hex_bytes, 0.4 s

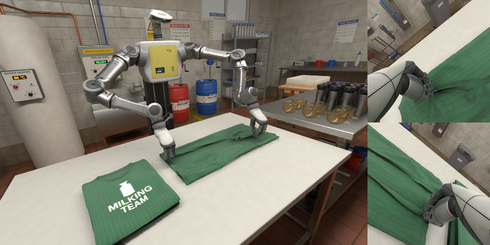R -105 455 701, -8 99 13, 51 15 -85, 0, tips 18 46 133, 25 62 135, 6 61 135, -11 56 131. L 392 448 870, -7 99 12, -51 -14 85, 0, tips 18 -48 133, 25 -60 136, 7 -55 134, -11 -52 131. Base. Camera 1308, -3 37 93, 100 7 0

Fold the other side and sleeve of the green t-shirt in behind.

80382081777E8087FFFFF8007F480080080080080080080080080080080578C82584B7FF801FFF800800800800800800800800800800800800800800800
